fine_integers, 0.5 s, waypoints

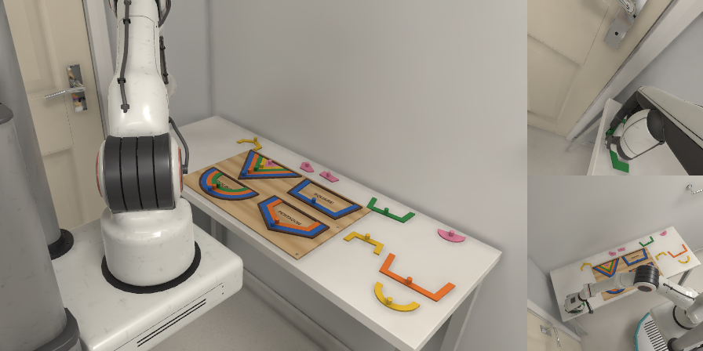R 400 617 25, 1 1 -100, 21 98 1, 5, tips 21 47 176, 24 86 178, 8 61 105, -14 57 94, -31 55 84. Base. Camera -235 -553 690, 62 60 -51, 71 -70 3
40019,61690,2541,3239,31194,131,544,2130,4683,17622,2374,8567,17790,792,6148,10494,-1380,5704,9357,-3057,5550,8438,0,0,0

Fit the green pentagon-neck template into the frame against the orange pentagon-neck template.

40019,61689,2532,3240,31190,137,0,2140,5269,17625,2352,8155,17794,780,6146,10502,-1391,5706,9307,-3007,5556,8451,-1,0,-1
